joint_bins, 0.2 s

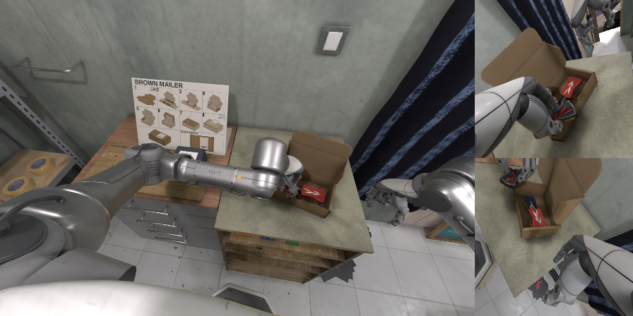R joints 13 54 -18 127 56 -91 13, 486 -345 976, -29 -17 -94, 80 50 -34, 42, tips 12 11 134, 16 91 135, 7 47 80, -11 43 71. L joints 48 28 -70 123 26 -82 58, 503 -50 983, -4 3 -100, -80 60 5, 21, tips 15 -32 134, 25 -69 135, 6 -68 136, -12 -64 132. Torso joints 846. Base. Head 15 50. Camera 130 18 1540, 62 17 -77, 26 -97 0

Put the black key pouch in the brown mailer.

128 128 128 128 128 128 128 105 128 128 128 128 128 128 128 128 128 128 128 128 129 107 126 112 111 110 152 43 128 128 128 128 128 128 128 128 128 128 128 128 128 128 128 128 128 128
